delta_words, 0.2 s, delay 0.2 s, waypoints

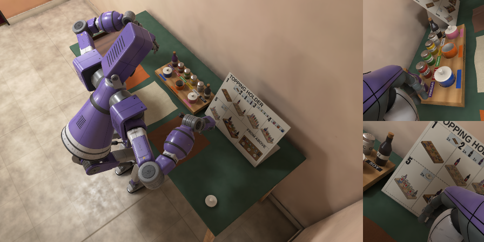R 106 1250 712, 0 100 0, 79 0 62, 41, tips 15 19 124, 24 75 125, 6 75 125, -10 41 66. L -210 1219 1260, 1 100 0, -96 1 27, 52, tips 15 -13 124, 24 -80 125, 6 -80 126, -10 -40 66. Base. Camera 1367, -1 85 52, 100 1 0

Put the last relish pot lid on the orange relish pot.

R right 5 down 6 near 84 cw 12 close 1t500501500i500500500m500500500r500500500 L right 0 tipaway 0 open 1t500499500i500500500m500500500r500500500 B500500500
